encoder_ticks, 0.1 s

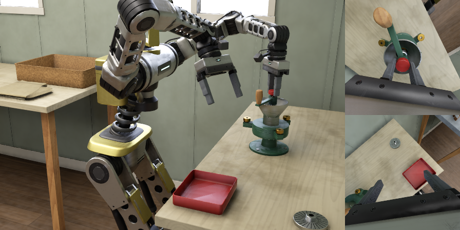R joints 149 32 -117 128 106 -82 -68, 366 -152 1092, 44 -25 -86, -50 -87 0, 110. L joints 122 40 -115 94 114 -86 84, 465 198 1028, 0 0 -100, -60 80 0, 34. Torso joints 374. Base. Camera 637 -1287 1425, -34 88 -32, 93 36 0
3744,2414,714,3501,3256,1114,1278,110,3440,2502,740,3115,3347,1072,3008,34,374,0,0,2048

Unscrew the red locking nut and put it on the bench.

3743,2414,714,3502,3255,1115,1278,110,3468,2490,698,3116,3369,1096,3305,22,375,0,0,2048
